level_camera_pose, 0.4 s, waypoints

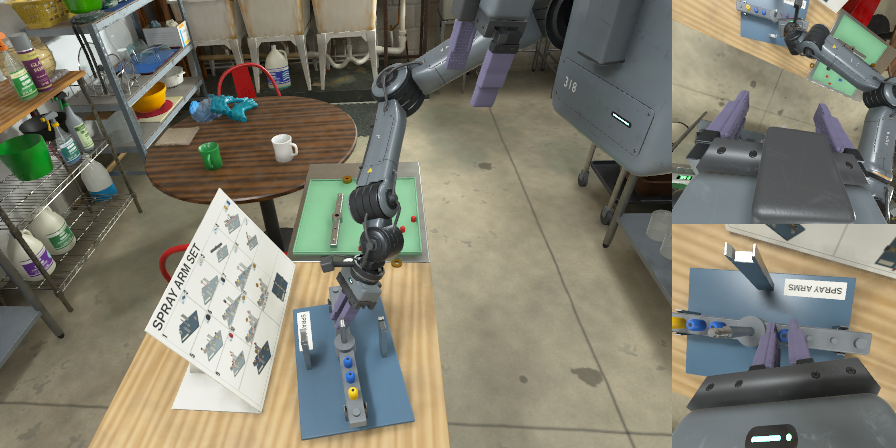R -54 756 607, -46 86 -20, -38 0 92, 16. L 162 233 586, -17 98 11, -13 -13 98, 94. Base. Camera 1687, -5 63 78, 100 8 0
R486689402454586480462500592016 L541558397483598511487487598094 B500500500

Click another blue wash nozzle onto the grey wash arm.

R488693403454587481462500592000
